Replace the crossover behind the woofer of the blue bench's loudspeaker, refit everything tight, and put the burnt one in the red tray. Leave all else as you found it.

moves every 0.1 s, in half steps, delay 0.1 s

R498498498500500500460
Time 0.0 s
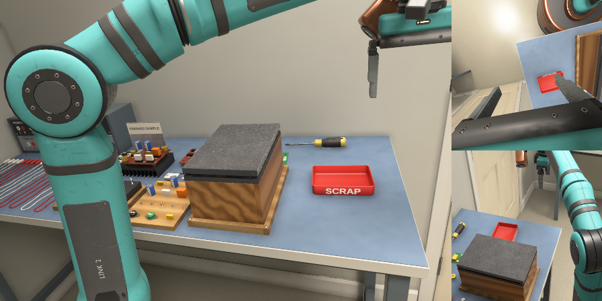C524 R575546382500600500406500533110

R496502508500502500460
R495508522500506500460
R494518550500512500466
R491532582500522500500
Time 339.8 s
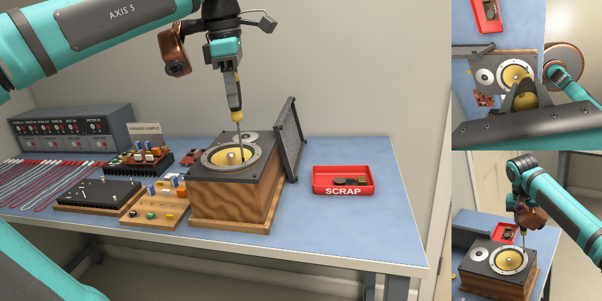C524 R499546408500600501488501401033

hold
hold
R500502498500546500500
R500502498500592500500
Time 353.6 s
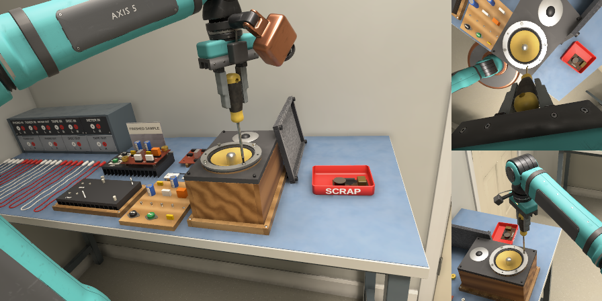C524 R499546408499600501594500534033

R500496498498622502500
R500490498498572502500
R500488498500496502500
R498488496500426500500
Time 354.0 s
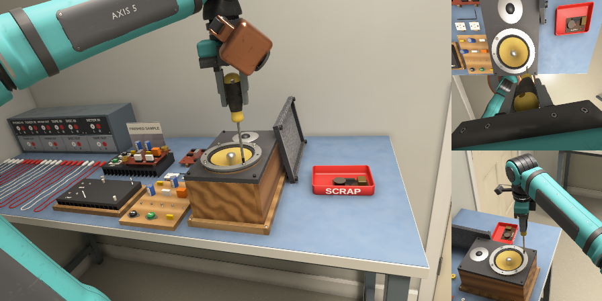C524 R499546408499600501599501486033

R498492496500378500500
R498496496500352500500
R500498498500344500500
R500498498502340500500
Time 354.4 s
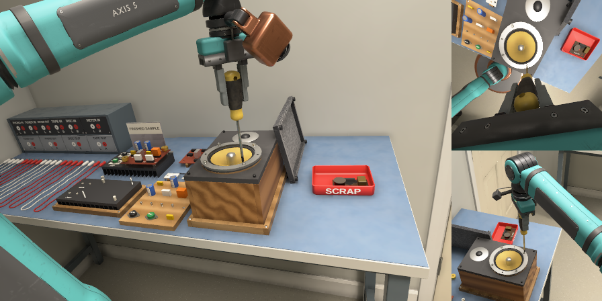C524 R499545408499600499586502550033

R500498498502340500500
R498498498502340500500
R498498496502340500500
R498498498502340500500
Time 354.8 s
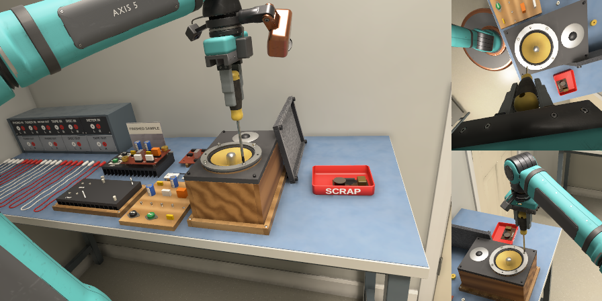C524 R499545408499600499532501595033

R500496496502338500500
R500496498502338500500
R500498498502338500500
R500498498500338500500
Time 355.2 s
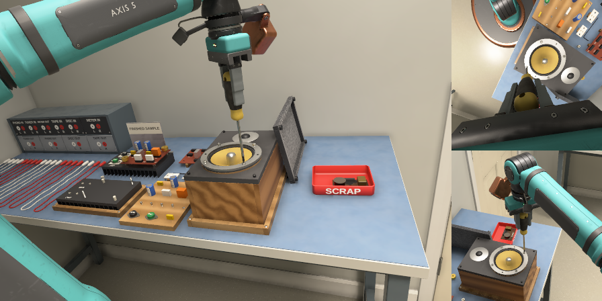C524 R499545408500600499452501588033

R500498498500340500500
R500498498500340500500
R500498498500340500500
R500498498500338502500
